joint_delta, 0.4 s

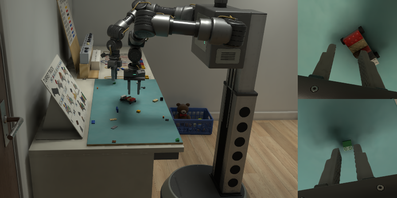R joints 96 32 -127 85 -57 8 -13, 568 -316 51, 0 0 -100, -39 -92 0, 22. L joints 96 -5 -118 91 -62 5 95, 470 -9 71, 0 0 -100, 100 -3 0, 38. Torso joints 755. Base. Camera 609 1610 668, -13 -92 -36, -99 12 4

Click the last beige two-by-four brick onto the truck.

R502500500500499501500500 L543472455617567480157499 T498 B500500500
